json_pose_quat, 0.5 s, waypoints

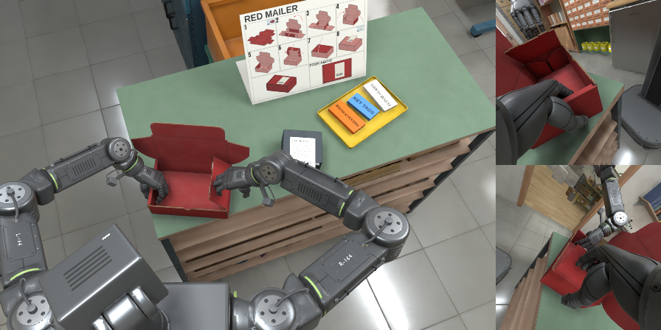R 440 -136 115, 0 7 -100, 13 99 7, 57, tips 13 4 104, 18 73 105, 3 74 105, -10 75 102, -24 77 91. L 461 97 23, -33 5 -94, 10 100 2, 9, tips 13 -28 105, 18 -50 105, 3 -50 105, -10 -50 102, -23 -52 92. Base. Camera -29 -146 1246, 44 -3 -90, -1 -100 2
{"right": {"position": [0.440, -0.136, 0.115], "rotation": [0.000, -0.064, -0.997, -0.033], "gripper": 0.057, "thumb": [0.013, 0.004, 0.104], "index": [0.018, 0.073, 0.105], "middle": [0.003, 0.074, 0.105], "ring": [-0.010, 0.075, 0.102], "little": [-0.024, 0.077, 0.091]}, "left": {"position": [0.461, 0.097, 0.023], "rotation": [0.169, -0.045, -0.984, -0.017], "gripper": 0.009, "thumb": [0.013, -0.028, 0.105], "index": [0.018, -0.050, 0.105], "middle": [0.003, -0.050, 0.105], "ring": [-0.010, -0.050, 0.102], "little": [-0.023, -0.052, 0.092]}, "base": [0.000, 0.000, 0.000]}

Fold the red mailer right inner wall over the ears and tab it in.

{"right": {"position": [0.441, -0.108, 0.071], "rotation": [-0.001, -0.065, -0.998, 0.000], "gripper": 0.059, "index": [0.018, 0.075, 0.105], "middle": [0.003, 0.077, 0.105], "little": [-0.024, 0.078, 0.091]}, "left": {"position": [0.460, 0.097, 0.020], "rotation": [0.177, -0.044, -0.983, -0.015], "gripper": 0.007, "thumb": [0.013, -0.031, 0.104], "ring": [-0.010, -0.051, 0.102]}, "base": [0.000, 0.001, 0.000]}
